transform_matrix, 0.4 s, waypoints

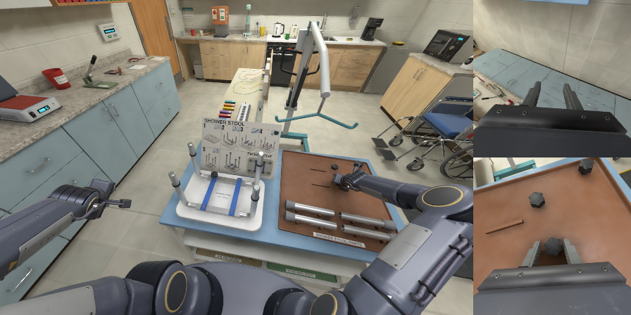R 647 -434 24, 57 -17 -80, -28 -96 0, 45. L 271 517 221, 45 45 -77, -88 8 -47, 45. Base. Camera 52 14 728, 69 12 -71, 18 -98 0
right matrix: 0.769 -0.285 0.573 0.647 -0.225 -0.959 -0.174 -0.434 0.599 0.005 -0.801 0.024; gripper: 0.045
left matrix: 0.154 -0.881 0.448 0.271 -0.888 0.075 0.453 0.517 -0.433 -0.468 -0.770 0.221; gripper: 0.045
base: 0.000 0.000 0.000

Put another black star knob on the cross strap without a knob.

right matrix: 0.768 -0.284 0.574 0.648 -0.225 -0.959 -0.174 -0.435 0.599 0.005 -0.801 0.021; gripper: 0.005
left matrix: 0.153 -0.884 0.442 0.271 -0.891 0.070 0.448 0.517 -0.427 -0.462 -0.777 0.220
